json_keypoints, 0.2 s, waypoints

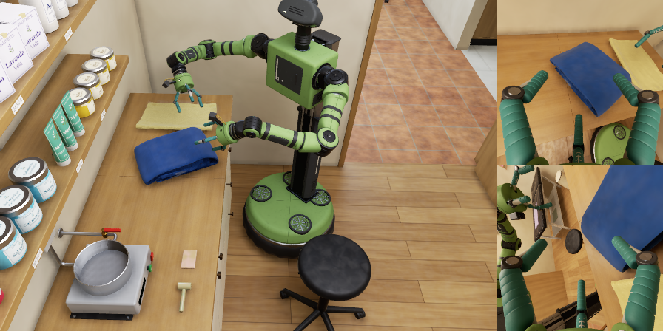R 505 -208 1091, 29 79 -54, 73 -55 -42, 102. L 613 13 1112, 39 -76 -51, -59 -64 50, 102. Camera 1310 991 2153, -49 -51 -71, -73 69 1
{"right": {"points": [469.7, -303.0, 1155.6, 460.4, -174.5, 1116.6, 548.9, -241.5, 1065.8]}, "left": {"points": [565.8, 105.1, 1173.5, 577.3, -25.4, 1142.8, 649.1, 52.2, 1081.9]}}

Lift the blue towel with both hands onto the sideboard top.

{"right": {"points": [467.3, -301.0, 1159.7, 457.3, -172.3, 1121.4, 546.0, -238.5, 1070.1]}, "left": {"points": [563.8, 108.5, 1179.3, 574.6, -22.1, 1148.6, 646.6, 55.1, 1087.5]}}
